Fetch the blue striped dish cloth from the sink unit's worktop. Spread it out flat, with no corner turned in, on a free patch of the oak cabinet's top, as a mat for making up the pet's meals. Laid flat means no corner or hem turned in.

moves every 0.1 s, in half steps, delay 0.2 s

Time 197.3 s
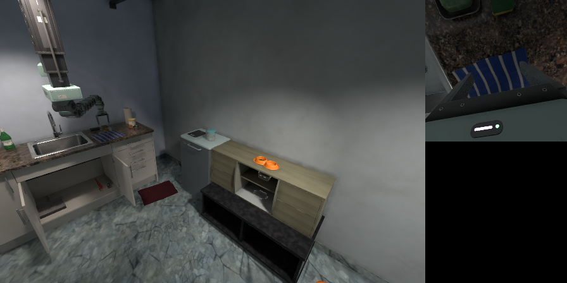C524 R146699814500600500567500574110e156615761

hold
B497498500
B491492500
B482484500
B473476500
B465470500
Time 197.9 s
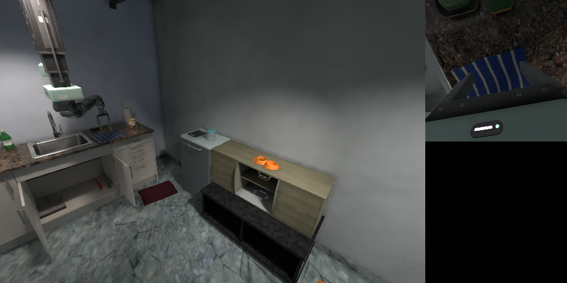C524 R151699814500600500567500574110e161615761

B458464500
B454460500
B452458500
B451458500
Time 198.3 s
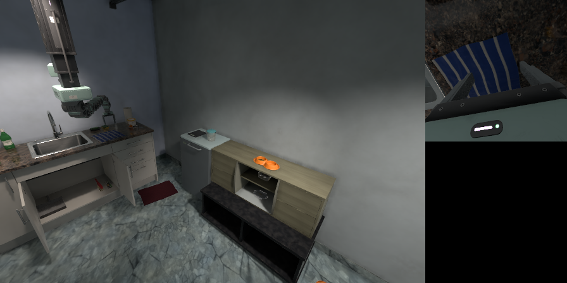C524 R171699813500600500567500574110e177615760

B452459499
B455461499
B460465500
B466470500
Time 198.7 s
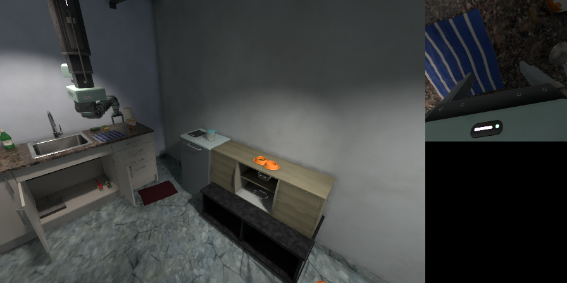C524 R199699813500600500567500574110e205615760

B473477500
B482484500
B491492500
hold
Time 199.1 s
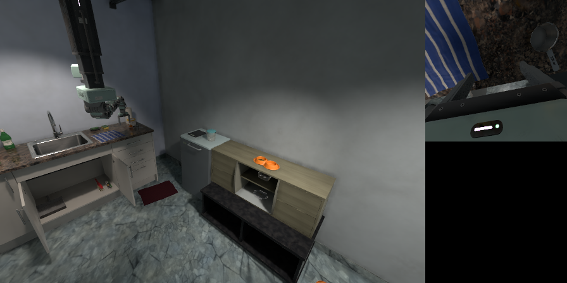C524 R218699812500600500567500574110e226615759

hold
hold
hold
R500500500500500500460
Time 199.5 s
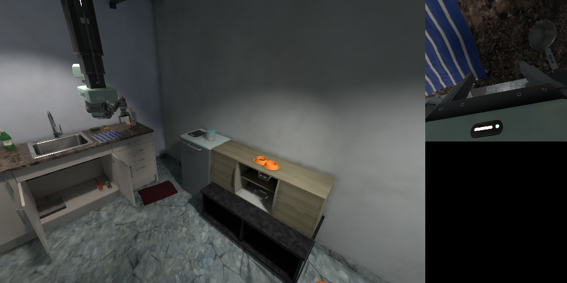C524 R219699812500600500567500574110e229615759

R498504496500506500460e519504502
R500512487500512500460e536508495
R503520471500520500500e544504484
R498526461499528503500
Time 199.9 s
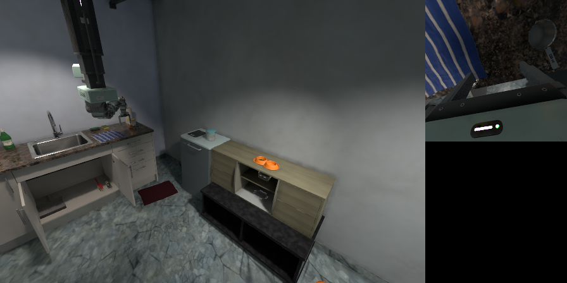C524 R219700812500600500570499572110e230616759

R499528458499532503460
R500532455499534503460
R498532456500536500460
R500532460500536500460
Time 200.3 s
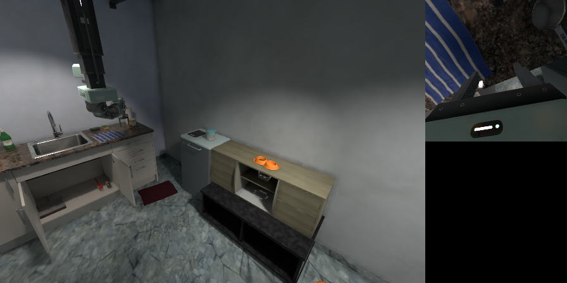C524 R219706803500600500584500554074e238615754

R497538463501534502463e525546469
R501554459498534501500
R497564459499534503500
R496558475501530502500
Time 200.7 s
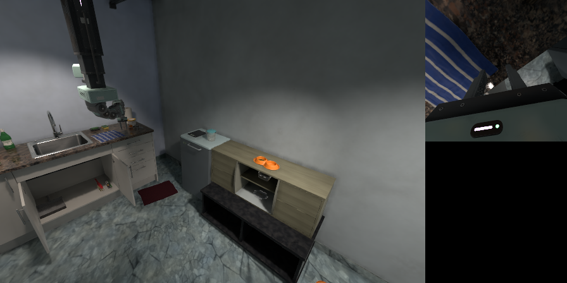C524 R219713795501600500594499534043e240617750

R503548479500524500500
R498538483500518500500
R496520493
hold
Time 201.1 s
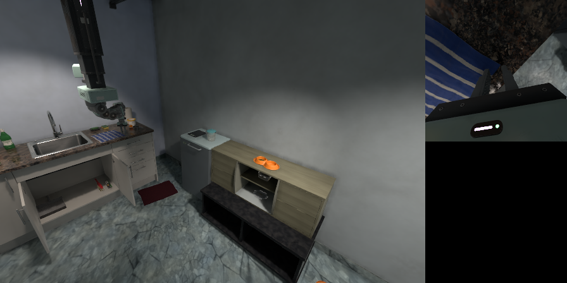C524 R219725789500600500599500514028e241624747

hold
hold
hold
R498504501500502500500
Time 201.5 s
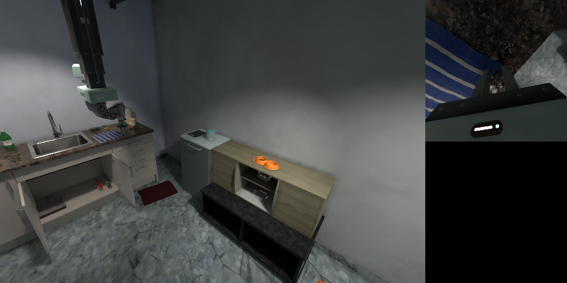C524 R219727789500600500599500512028e240624746

R496508502
R496510502500502500500
R499510503
R500508504
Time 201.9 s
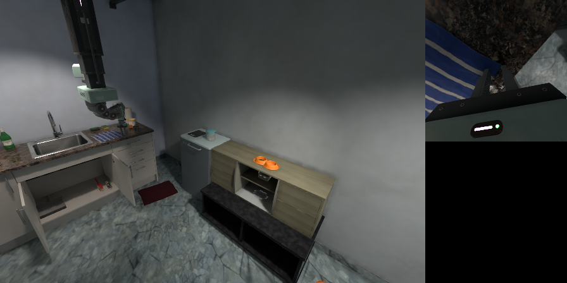C524 R218728789500600500599500511028e240625747

R501508506
R503510505
R502510504
R500510504
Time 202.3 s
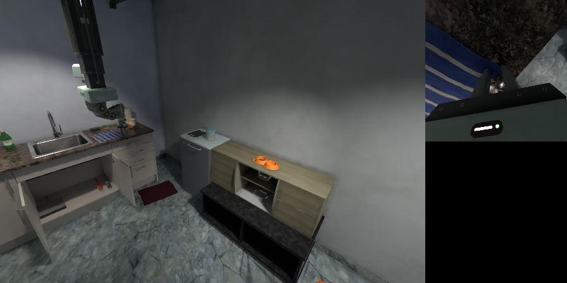C524 R218730790500600500599500510028e239627748

R503510505
R503510505
R500500500
hold
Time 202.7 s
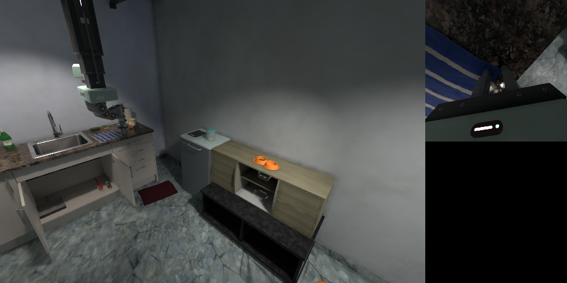C524 R218731791500600500599500510028e239629749

hold
hold
hold
hold
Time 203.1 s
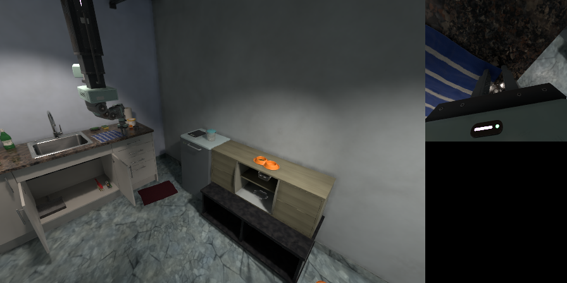C524 R218731791500600500599500510028e239628749

R499502498
R499504498
R499504498500500500494
hold
hold
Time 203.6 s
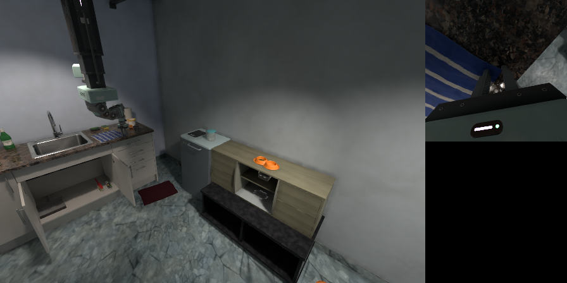C524 R218731791500600500599500510028e239628749

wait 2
R501504497500500500494
hold
R502504499500500500494
hold
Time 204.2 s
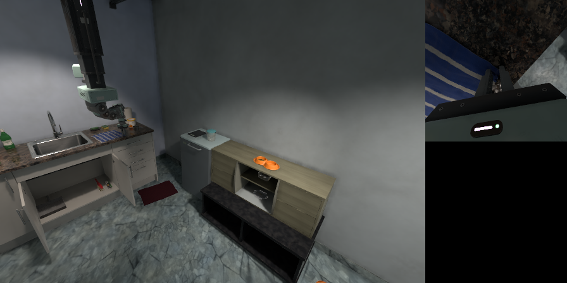C524 R218731791500600500599500510017e239628748

R504504498500500500497
hold
R504504498499502498497
hold
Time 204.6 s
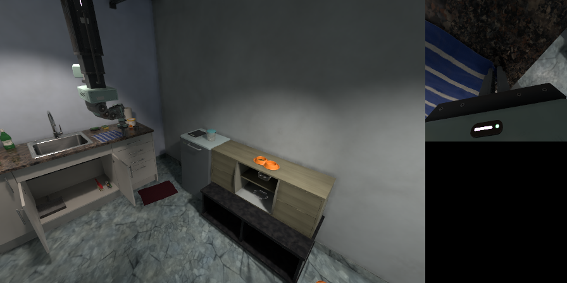C524 R218731791499600501599501510007e239628748

hold
hold
R502504499500500500497
hold
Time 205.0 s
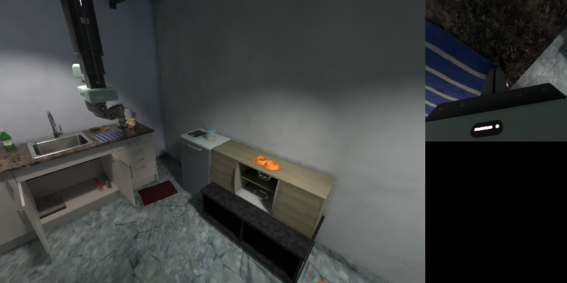C524 R218731791500600500600500510003e239628749

hold
R501492497500500500504
R501476497
R503462501
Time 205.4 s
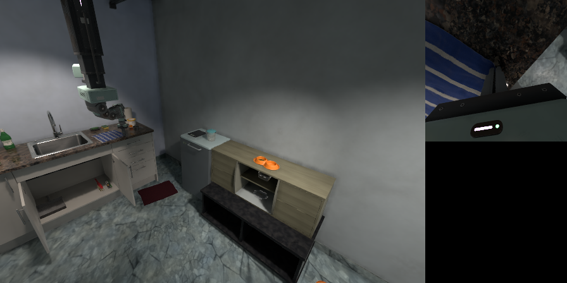C524 R218731791500600500600500510002e239628748

R502454504497500499500
R499446507497498499500
R497438511
R499430512500498500500
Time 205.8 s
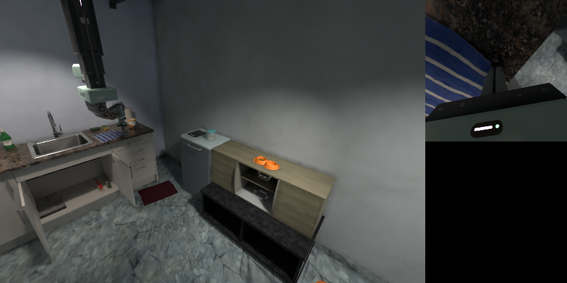C524 R218722791500600500599500510003e240622748

R497426511e512484496
R499418512498498501500
R501412511498496501500
R505402509e510470502
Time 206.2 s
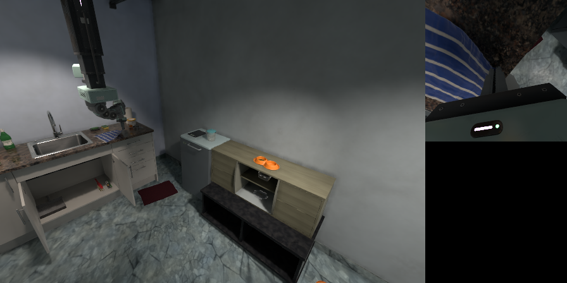C524 R217708794500600501599500511003e241617747

R507398501497494499500e509464500
R510396497497492499500
R516394496497490499500
R528398497497490499500
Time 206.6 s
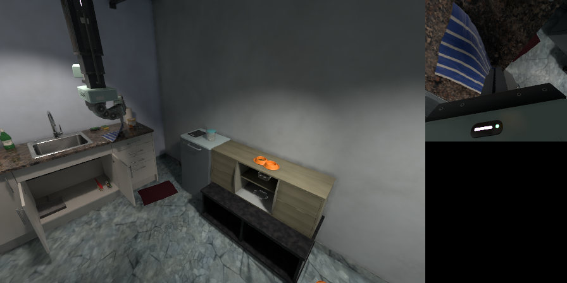C524 R218687794500600501599500515003e244611746

R544404502497488499500
R567422508497486499500
R584438515498484501500
R590454519500482500500
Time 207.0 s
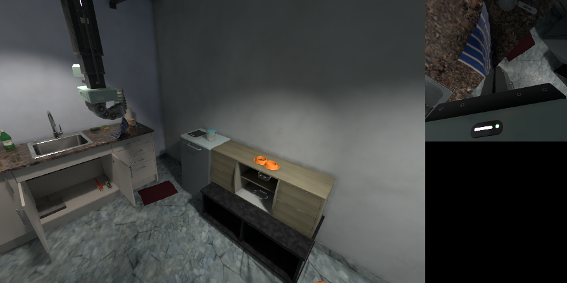C524 R225666794500600500597500523003e248601746

R586466519500484500500
R568476515499488498500
R550484510499492498500
R525492505
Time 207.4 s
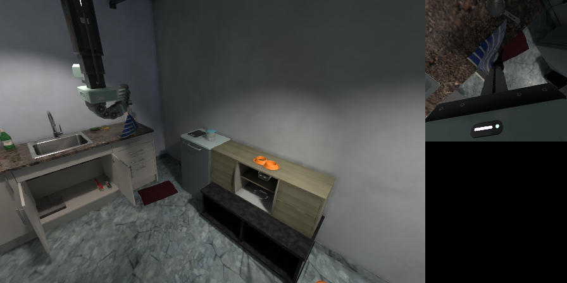C524 R244657798500600500594501534003e260592747

R510498502500498500500
hold
hold
hold
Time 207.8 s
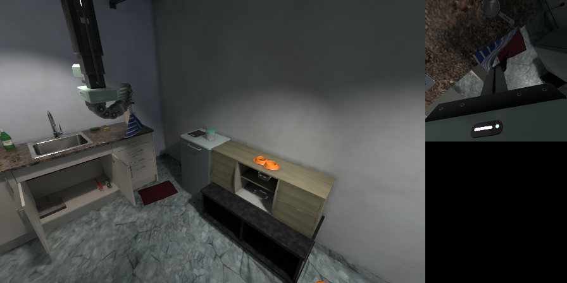C524 R248655799500600499593500537003e263589748

hold
hold
hold
hold
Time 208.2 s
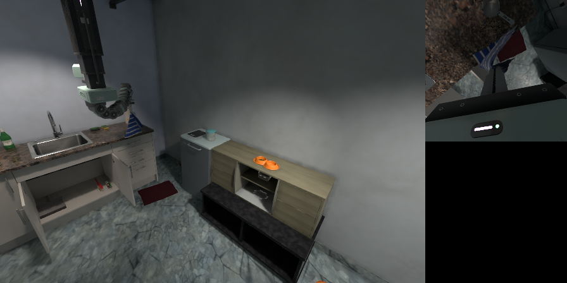C524 R248655799500600499593500537003e263589748

hold
hold
B496501497
B487503489
